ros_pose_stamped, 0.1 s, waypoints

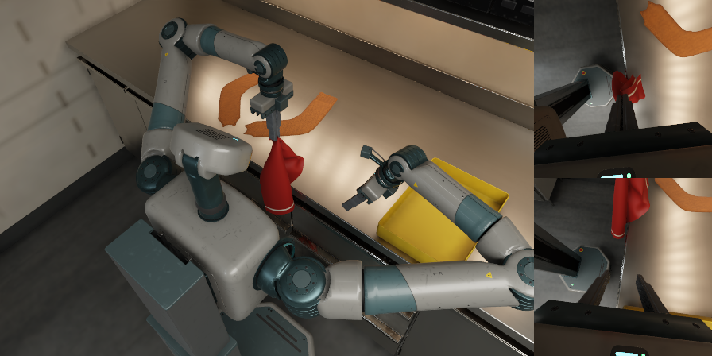R 436 -131 1055, -4 46 -89, 100 1 -4, 62. L 416 151 1154, -3 0 -100, 100 0 -3, 2. Base. Camera -229 -490 2060, 43 47 -77, 67 -74 -7
right_pose: {position: {x: 0.4359, y: -0.1309, z: 1.0551}, orientation: {x: -0.689, y: -0.685, z: -0.153, w: 0.182}}
right_gripper: {position: 0.0620}
left_pose: {position: {x: 0.4157, y: 0.1513, z: 1.1542}, orientation: {x: -0.706, y: -0.708, z: 0.011, w: 0.009}}
left_gripper: {position: 0.0018}
base: {forward: 0.0000, left: 0.0000, turn_left: 0.000}

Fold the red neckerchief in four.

right_pose: {position: {x: 0.4496, y: -0.1174, z: 1.0650}, orientation: {x: -0.657, y: -0.655, z: -0.252, w: 0.275}}
right_gripper: {position: 0.0680}
left_pose: {position: {x: 0.4219, y: 0.1491, z: 1.2234}, orientation: {x: -0.706, y: -0.707, z: 0.025, w: 0.020}}
left_gripper: {position: 0.0003}
base: {forward: 0.0000, left: 0.0001, turn_left: 0.000}
